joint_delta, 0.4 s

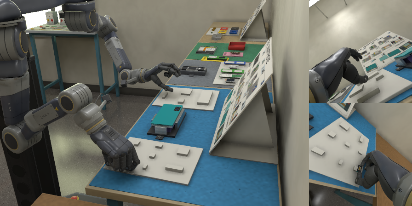R joints 69 0 -59 120 1 -83 -2, 421 -252 1, 0 0 -100, 99 -14 0, 11, tips 17 28 106, 18 64 107, 6 44 73, -10 40 64, -21 39 58. L joints 95 69 -147 105 -107 -60 157, 440 264 79, 89 -22 -41, -40 10 -91, 61, tips 15 -9 124, 24 -85 125, 7 -85 125, -10 -40 66, -21 -39 59. Torso joints 542. Base. Camera 749 -922 528, -29 87 -40, 95 30 -4

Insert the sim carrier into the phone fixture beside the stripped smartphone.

R485539493482514497536493t500503499i501495499m500500496r500500496l500501496 L499500501500501501501501t500500500i500500500m500500500r500500500l500500500 B500500500
